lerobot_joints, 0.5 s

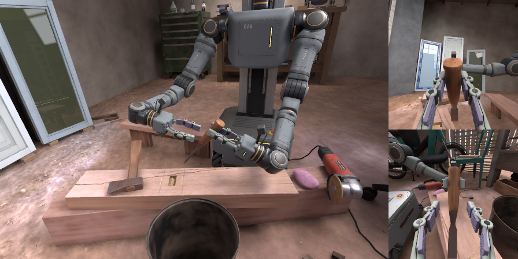R joints 27 21 62 93 -101 -87, 535 -167 407, -3 97 -26, 100 1 -9, 60. L joints 33 -10 30 110 -92 67, 537 -86 424, 5 -90 44, -100 -1 9, 31. Torso joints 204. Camera 1164 88 741, -84 -33 -43, -34 94 -5
{"right_j1.pos": 27.5, "right_j2.pos": 20.9, "right_j3.pos": 61.6, "right_j4.pos": 93.3, "right_j5.pos": -101.4, "right_j6.pos": -87.4, "right_grip.pos": 57, "left_j1.pos": 32.7, "left_j2.pos": -9.6, "left_j3.pos": 30.4, "left_j4.pos": 109.6, "left_j5.pos": -91.5, "left_j6.pos": 66.6, "left_grip.pos": 29, "t1.pos": 203.7}

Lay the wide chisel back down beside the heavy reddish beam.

{"right_j1.pos": 26.7, "right_j2.pos": 19.0, "right_j3.pos": 62.8, "right_j4.pos": 92.0, "right_j5.pos": -100.3, "right_j6.pos": -86.9, "right_grip.pos": 43, "left_j1.pos": 32.7, "left_j2.pos": -9.6, "left_j3.pos": 30.3, "left_j4.pos": 109.8, "left_j5.pos": -91.6, "left_j6.pos": 66.5, "left_grip.pos": 0, "t1.pos": 203.8}
